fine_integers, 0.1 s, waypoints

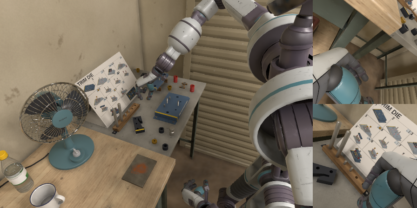R 611 -329 957, 3 0 -100, 97 23 3, 10, tips 21 37 154, 24 79 155, 8 54 93. L 220 25 778, -20 -90 -40, -87 -2 49, 40, tips 21 -27 153, 30 -88 155, 6 -88 154. Base. Camera 211 596 1695, 26 -74 -62, -95 -31 -4
61114,-32861,95713,19372,24461,303,955,2120,3668,15352,2364,7889,15453,835,5436,9281,22019,2467,77775,16420,-11654,5126,4038,2130,-2730,15308,2970,-8803,15491,592,-8814,15443,0,0,0

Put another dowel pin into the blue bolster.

65104,-29757,94652,17783,25620,438,961,2132,3735,15261,2322,7826,15455,806,5465,9253,22037,2542,77763,16408,-11649,5126,4114,2066,-2711,15311,2974,-8852,15494,591,-8817,15447,9,14,1
